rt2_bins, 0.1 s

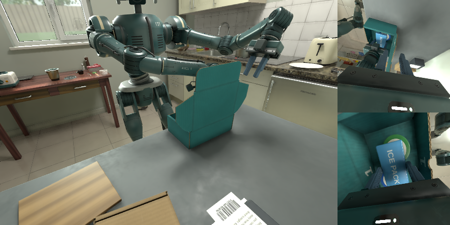R 498 41 854, 6 -27 -96, -100 1 -6, 67. L 578 218 1042, -1 -50 -87, 100 0 -2, 32. Base. Camera 925 -370 1203, -76 45 -47, 52 85 -4

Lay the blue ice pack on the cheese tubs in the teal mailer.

0 128 128 128 128 128 128 117 128 128 128 128 128 128 181 128 128 128
